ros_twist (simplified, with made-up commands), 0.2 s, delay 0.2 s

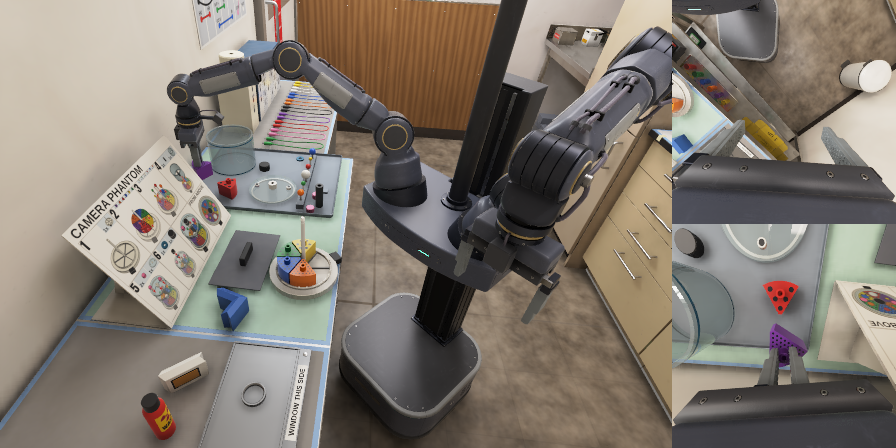R 486 -608 133, 0 0 -100, 59 81 -1, 14. L 397 322 308, 0 0 -100, 0 100 0, 110. Base. Camera 854 459 758, -52 -58 -63, -76 64 4

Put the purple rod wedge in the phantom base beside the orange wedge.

right_twist: {linear: {x: -0.068, y: 0.234, z: 0.055}, angular: {x: 0.02, y: -0.01, z: 0.87}}
right_gripper: {position: 0.000}
left_twist: {linear: {x: 0.000, y: 0.000, z: 0.000}, angular: {x: 0.00, y: 0.00, z: 0.00}}
left_gripper: {position: 0.110}
cmd_vel: {linear: {x: 0.000, y: 0.000}, angular: {z: 0.00}}
